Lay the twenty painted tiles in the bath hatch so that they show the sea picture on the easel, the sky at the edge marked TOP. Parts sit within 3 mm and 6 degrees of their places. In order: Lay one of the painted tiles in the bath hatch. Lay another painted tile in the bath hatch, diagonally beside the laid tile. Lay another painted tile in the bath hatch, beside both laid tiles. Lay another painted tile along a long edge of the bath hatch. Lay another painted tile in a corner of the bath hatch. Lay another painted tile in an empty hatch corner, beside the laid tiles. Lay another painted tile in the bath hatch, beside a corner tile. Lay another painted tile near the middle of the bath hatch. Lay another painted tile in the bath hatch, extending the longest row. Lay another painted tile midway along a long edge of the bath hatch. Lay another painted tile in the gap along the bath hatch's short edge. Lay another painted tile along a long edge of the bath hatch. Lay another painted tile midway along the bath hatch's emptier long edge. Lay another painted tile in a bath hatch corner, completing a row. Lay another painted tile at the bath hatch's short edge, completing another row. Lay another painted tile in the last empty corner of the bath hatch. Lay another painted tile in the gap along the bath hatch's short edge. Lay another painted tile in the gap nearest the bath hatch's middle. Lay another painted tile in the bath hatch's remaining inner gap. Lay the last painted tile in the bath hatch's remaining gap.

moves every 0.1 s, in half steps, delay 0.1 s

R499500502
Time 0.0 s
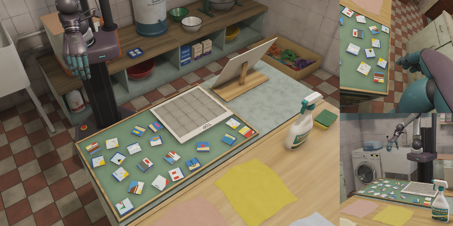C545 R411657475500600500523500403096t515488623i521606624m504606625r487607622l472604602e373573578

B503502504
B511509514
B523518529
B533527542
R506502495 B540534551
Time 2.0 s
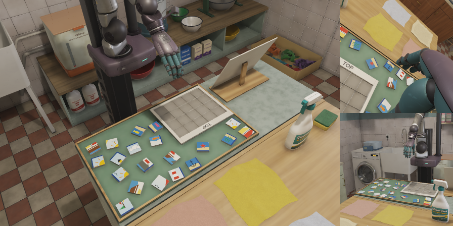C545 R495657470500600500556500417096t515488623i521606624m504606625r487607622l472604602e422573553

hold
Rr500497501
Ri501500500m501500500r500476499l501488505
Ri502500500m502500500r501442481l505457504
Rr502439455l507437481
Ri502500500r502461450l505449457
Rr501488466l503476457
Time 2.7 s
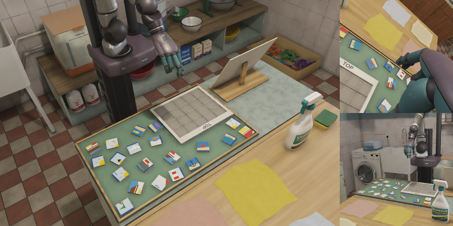C545 R495657470500600500556500417096t515488623i523605624m506606625r488551604l476562606e422573552

Rr501499488
Rl500501491
R495502494t500508501i500489501m500492500r501501495l500501495
R485508476500498500500t500512501i500485501m500488500
R475516453500496500500t500514501i500487500m500488500
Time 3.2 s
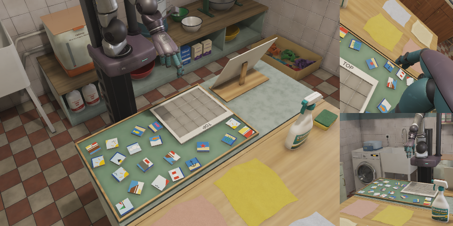C545 R494657470500600500556500417094t515492624i524599626m506602625r490540568l478539560e423573552

R463524429500496500500t500512500i500496500m500488500
R454530412498494499500t500506500i500496500m500495500
R442538388498492499500t500504500m500495500
R433544371498492499500t500504500i500497500m500499500
R427548359498490499500t500501500
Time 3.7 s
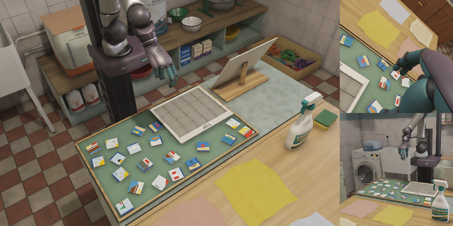C545 R486663453500600500560500420068t515506624i524588625m506589625r491541566l478539559e438573544

R426550356497490498500m501498500
R426550356497490498500
R427548361497490498500
R435542377497490498500
R446534399
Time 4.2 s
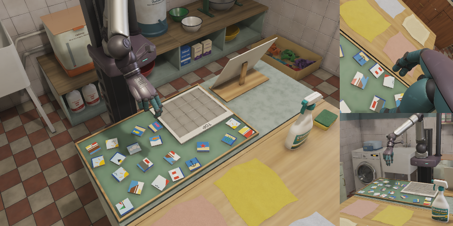C545 R472674423501600500565499424066t515507624i524587625m507587625r491541566l478539559e450582517

R461524430498494499500
R476516456
R487508477498498499500
hold
hold
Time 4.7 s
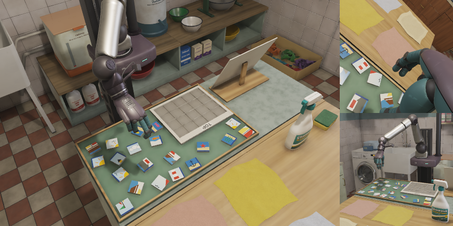C545 R465678411501600499568499426066t515507624i524587625m507587625r491541566l478539559e450586507

hold
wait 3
R499496504
hold
R498496503
R498498503
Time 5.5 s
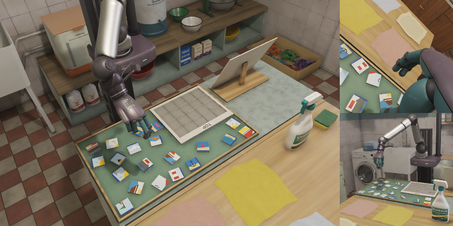C545 R465678410502600499568498426066t515507624i524587625m507587625r491541566l478539559e449586507

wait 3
R499500502
R499506502e506510499
R499518502e506522499
R499532502e506536499
R499546502e503546500
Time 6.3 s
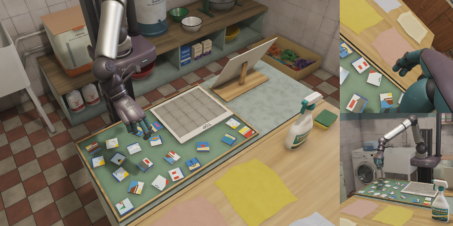C545 R465681411502600499567498426066t515507624i524587625m507587625r491541566l478539559e450589507

R499558502e501554496
R499564502e501556496
R499560502e501556496
R499554502e501554498
R499552502e500554500
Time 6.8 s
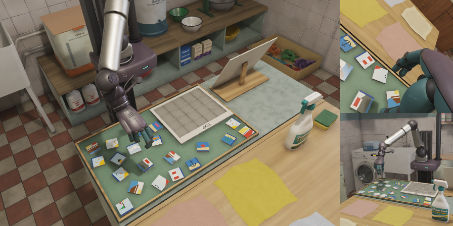C545 R465693411502600499568498426066t515507624i524587625m507587625r491541566l478539559e450600506

R499552502e500554500
R499550502e500554500
R497550500e500554500
R497552500e500554500
R499552502e500554500
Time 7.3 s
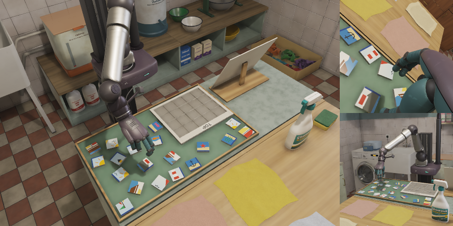C545 R465704410502600499568498426066t515507624i524587625m507587625r491541566l478539559e450612506

R499552502e500554500
R499552502e500554500
R499552502e502554501
R499552502e502554501
R499552502e503554500
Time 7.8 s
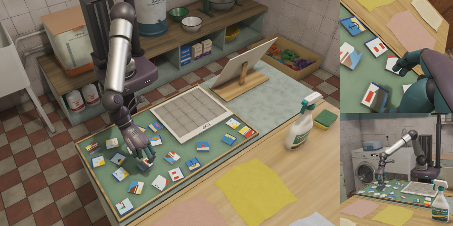C545 R465715410502600499567498426066t515507624i524587625m507587625r491541566l478539559e450621506

R499548502e502552501
R499540502e500550503
R499526502e499538504
hold
hold
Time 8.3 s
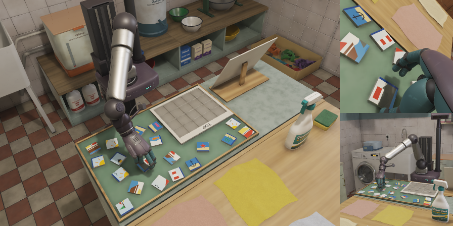C545 R465723411502600499568498426066t515507624i524587625m507587625r491541566l478539559e450632507

hold
hold
R500520500
R500536500
R500542500
R497534500
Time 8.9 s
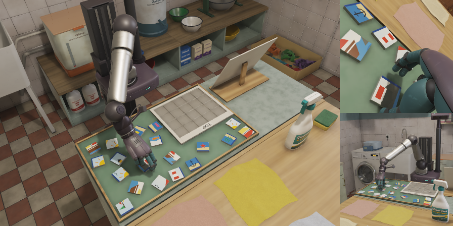C545 R465727410502600499568498426066t515507624i524587625m507587625r491541566l478539559e450633506

R499522502
R499516502
R499510502
R499508502
hold
hold
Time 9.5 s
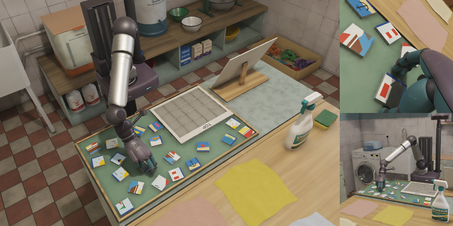C545 R465731410501600499567498426066t515506624i524587625m507587625r491541566l478539559e450634504

R498506503
R496502505t500507500i500494500m500494500
Rt500513500i500488500m500488500
Ri500488500m500488500
Rt500512500i500488500m500488500
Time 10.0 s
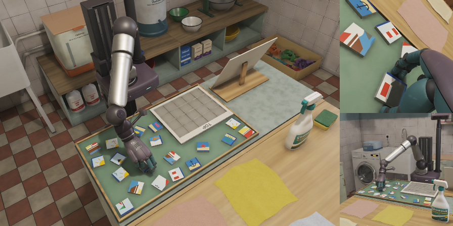C545 R465731411501600499567498426050t515512624i524577626m507577625r491541566l478539559e450634504

Rt500511500i500495500m500495500
Rt500503500i500499500m499499500
Rt500510499i499497499m499497498r500500498l501500499
Rt501516497i499493498m499493497r499500497l501501497
R499502502t501518497
R499494502t501520497i499491499m500491498r500500497l501500497
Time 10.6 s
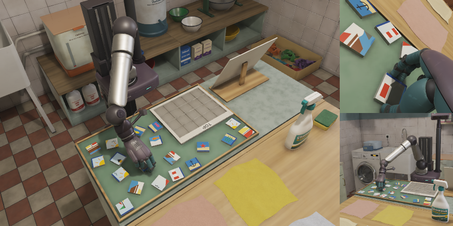C545 R465731411501600499567498426046t515513624i523574625m506574625r490541564l479539558e450634504

R500482503498502499500t501519497r500500497l500500498
R501468508498506499500l500500498
R505458519498514499500r500500497l500500498
R514456541498530499500
R521458564500548500500r500501497l500501498
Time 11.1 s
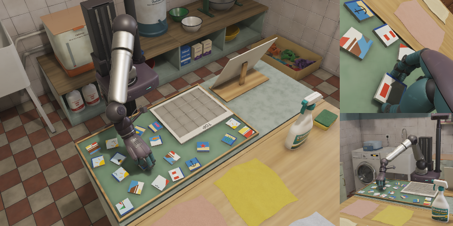C545 R465727412502600498565498424045t515514624i523574626m506574625r490540560l479540554e450632507

R526466578500558500500
R527472581499560502500
R526478578497558500500r500501498l500501498e536480605
R526484575497558500500e542490603
R524488574498558499500e553502598
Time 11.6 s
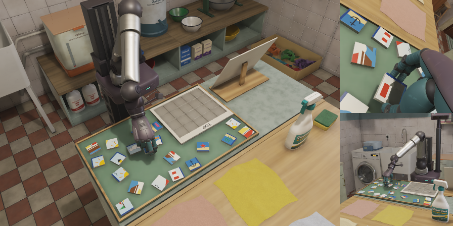C545 R471720428501600497528497404045t515514624i523574626m506574625r490542557l478541552e457624533

R525494572498558499500e569514598
R525494572497558500500e582526600
R529496585499564502500e598544612
R533496598498576503500e616572631
R537498613498588503500e629604644
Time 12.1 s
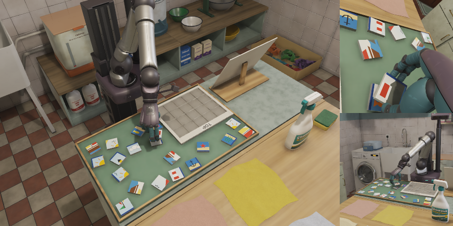C545 R476719442500600497491497400045t515514624i523574626m506574625r490542556l478541551e469627549

R541498624496598502500
R541504624496598502500
R539518613498588503500
R531528591500572503500
R521532564500552503500
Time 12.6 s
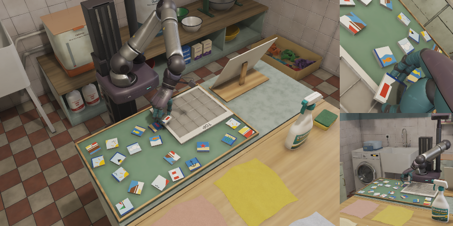C545 R485721468497600495429494430045t515514624i523574626m506574625r490542556l478541551e494654578

R511526541502534501500
hold
R501508508
hold
Rt500518497r499501500
